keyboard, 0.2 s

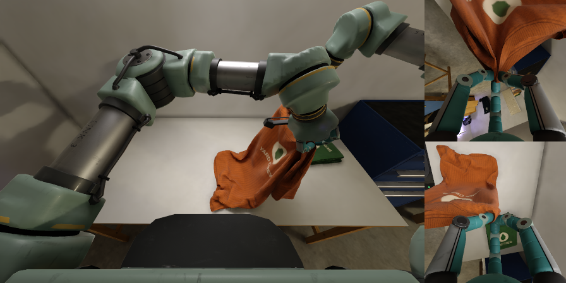R 281 302 458, -21 96 20, 49 -8 87, 1, tips 0 -12 145, 3 4 142, -7 3 143. L 282 301 265, 57 81 14, -15 -7 99, 3, tips 0 11 144, 9 -2 143, -7 -3 143. Base. Head 0 48. Camera 1542, 0 75 67, 100 0 0

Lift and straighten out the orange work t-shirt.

R> z10 L> z8
